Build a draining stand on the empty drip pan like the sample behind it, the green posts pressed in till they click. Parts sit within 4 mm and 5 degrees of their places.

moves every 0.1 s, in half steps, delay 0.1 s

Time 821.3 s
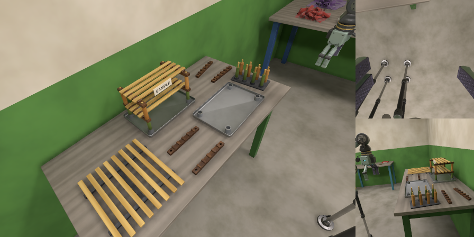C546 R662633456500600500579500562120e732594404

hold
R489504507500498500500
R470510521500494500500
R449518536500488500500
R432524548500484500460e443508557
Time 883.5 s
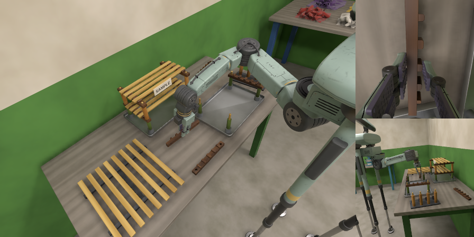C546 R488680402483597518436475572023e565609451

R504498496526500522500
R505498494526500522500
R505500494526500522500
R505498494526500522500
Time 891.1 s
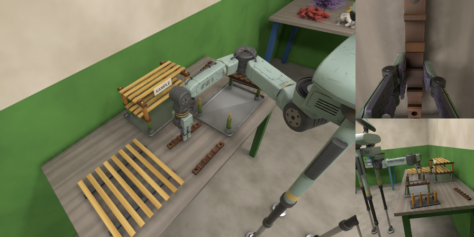C546 R490682401499600500436500577023e564619453

R525444514500530498500
R529452517500536498500e533466509
R532458519500538500500e539468509
R531460517500538500500e538470507
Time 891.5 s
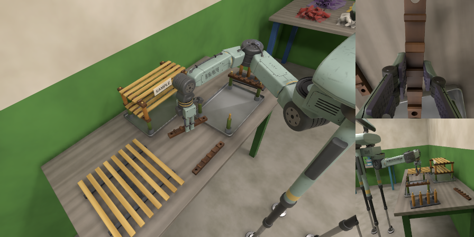C546 R496671405499600500458499591023e572613455

R533462517500538498500
R530464519500538498500
R533468517500538500500
R533470517500538500500
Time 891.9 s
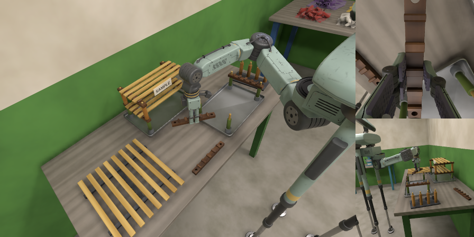C546 R503663408499600500486500599023e580608456

R532472519500538500500
R531476517500538500500e540476501
R531478517500538498500e540474499
R531480517498538498500e540480499
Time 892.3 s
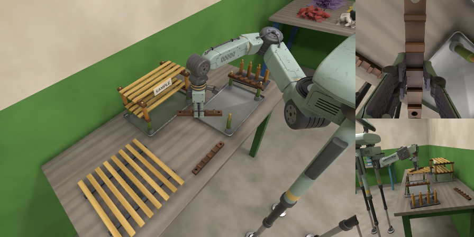C546 R509658412499600501512499599023e587604457

R531484517498538500500e540486499
R531488517500536500500e542486500
R530490519500536500500e541484496
R531492517500538498500
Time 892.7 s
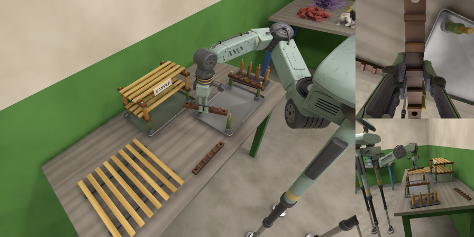C546 R517655416499600500542500591023e598599456

R531492517500536498500
R527496514500530500500
R521498512500526500500
R515498509500520500500
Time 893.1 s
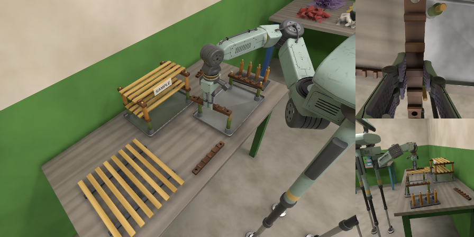C546 R523654419500600500562500579023e605598455

R510498505
hold
hold
hold
R500500500500502500500
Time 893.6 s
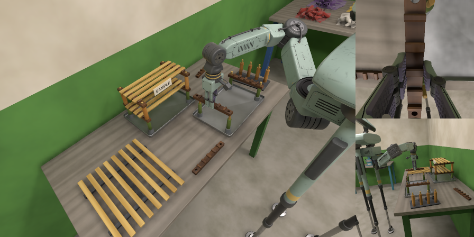C546 R524654420500600500567500575023e608597455

hold
hold
R509506513
R516512521
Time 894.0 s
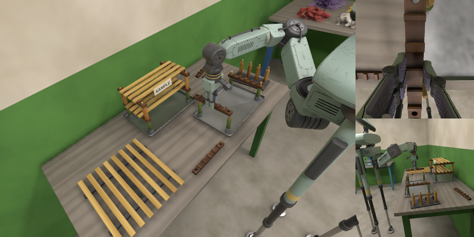C546 R524654420500600500567500574023e609597455

R516516521e524506500
R513516515
R507514509
R502514504
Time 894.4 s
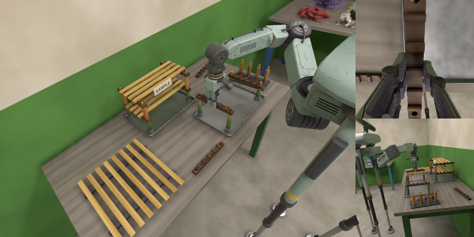C546 R528657424500600500567500574023e613599455

R500514500
R500518498
R500528500
R500538500
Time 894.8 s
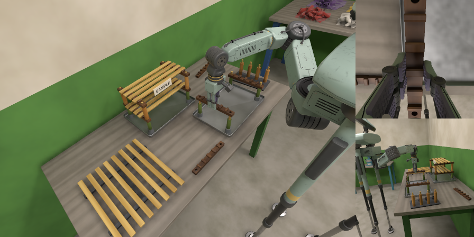C546 R528661424500600500567500574023e613600456

R500536500
R500528500
R500514500
hold
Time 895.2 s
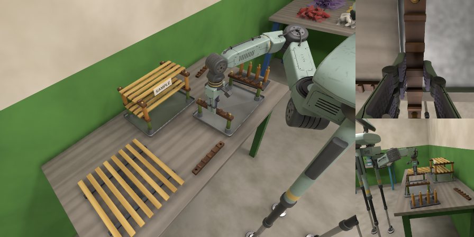C546 R528668424500600500567500574023e612604457

hold
R500504498500500500510
hold
hold
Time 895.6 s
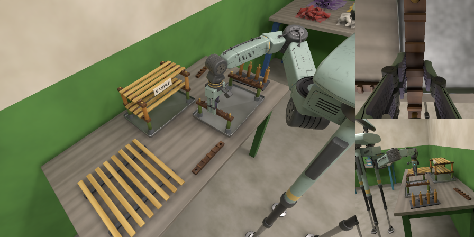C546 R528669424500600500567500574026e612604457

hold
hold
hold
R500476502
R496456498500500500497e499474492
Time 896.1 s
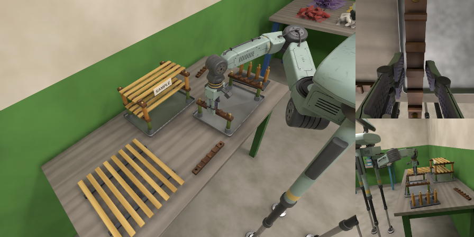C546 R528669424500600500567500574033e612604457

R477452482
R455460466
R434482450
R421506441
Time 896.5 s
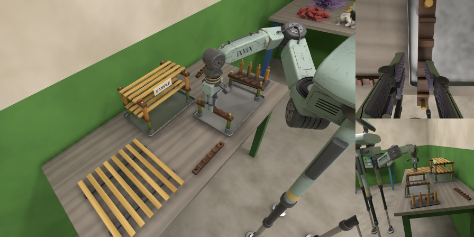C546 R523659420500600500567500574030e606599456

R415518436e384520498
R417522437500502500500e388528492
R419524437
R417524437
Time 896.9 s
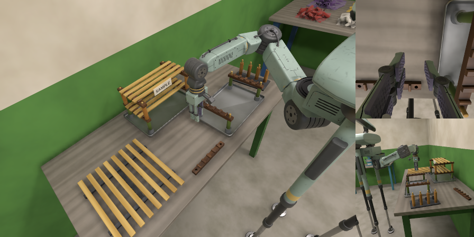C546 R505662407501600500568500573030e581601455

R417526437
R417528437e405510460
R417528437500502502500e408508452
R417526439e414512448
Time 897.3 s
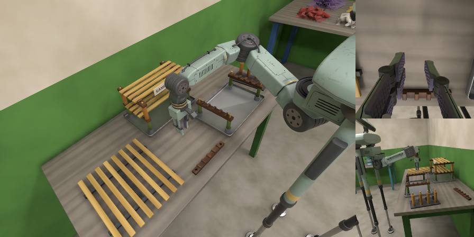C546 R486667393501600500568499573030e558604447

R417526439e417522445
R419526439e423522441
R425524441e431520440
R432522450e441520443
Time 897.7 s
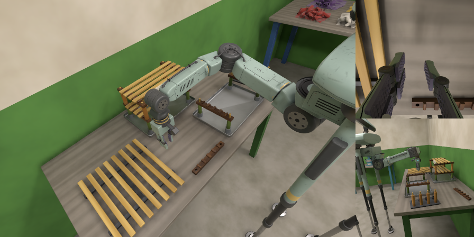C546 R466674377501600500569499573030e535609430

R445518461e456518454
R458514470500502502500e471510465
R477506486
hold
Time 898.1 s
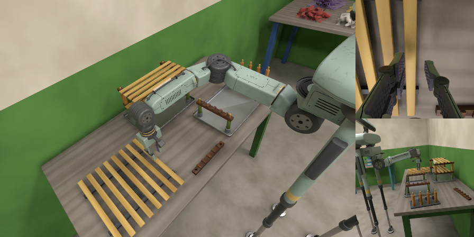C546 R456677369501600500569499572030e528611422

hold
hold
R500518502
R500536502
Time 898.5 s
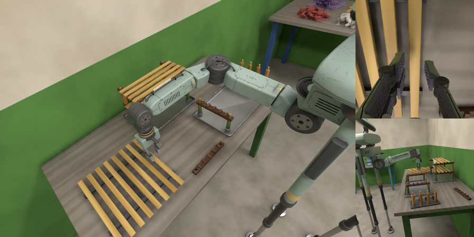C546 R455677369500600500569500572030e528612422

R500544502
R500538500
R500528500
R500516500
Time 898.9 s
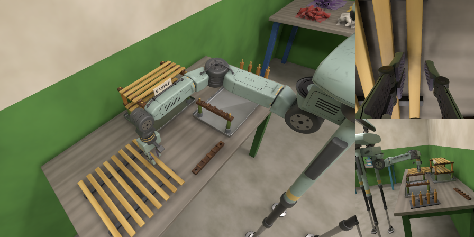C546 R455685369500600500569500572030e527616423

R500508500
hold
hold
R500500500500500500470
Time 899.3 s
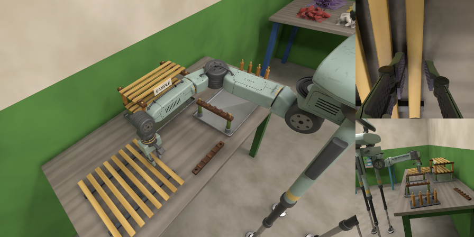C546 R455687369500600500569500572030e527617423

hold
hold
hold
hold
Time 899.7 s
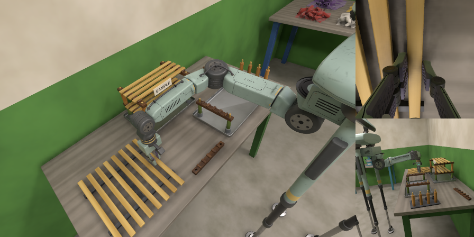C546 R455687369500600500569500572022e527618423

hold
hold
hold
hold
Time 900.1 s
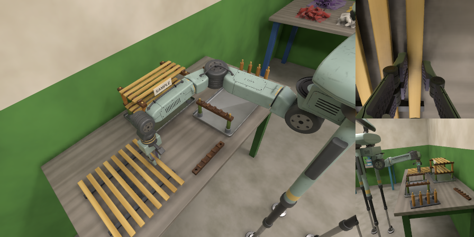C546 R455688369500600500569500572021e527618423

hold
R500478500
R504456502500498500500e508470503
R523442512500490500500
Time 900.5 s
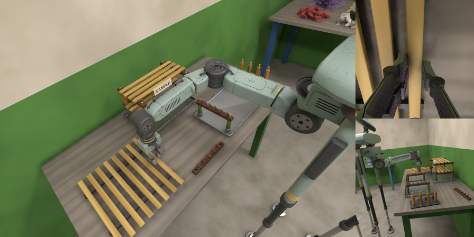C546 R455683369500600500569500573021e528615423

R546440524500482500500
R567446538500474500500
R578452547500468498500e565472560
R582458551500466498500e569476558
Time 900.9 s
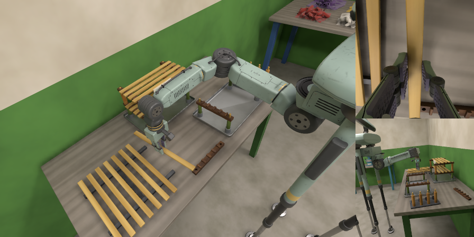C546 R469671377499600500554500584021e539608434

R580460551500466498500e573482557
R578462553500466498500e576482551
R579462559500464498500e582486549
R579464561498464498500e586490546
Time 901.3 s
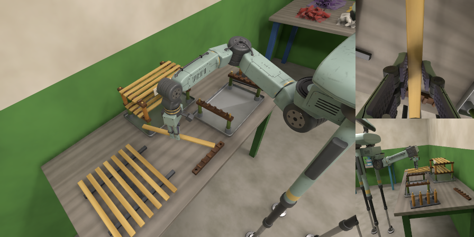C546 R486663388499600500531500595021e556604446

R577466565500466498500
R575472565500466498500
R574478569500464498500
R570482572500464498500e592512528
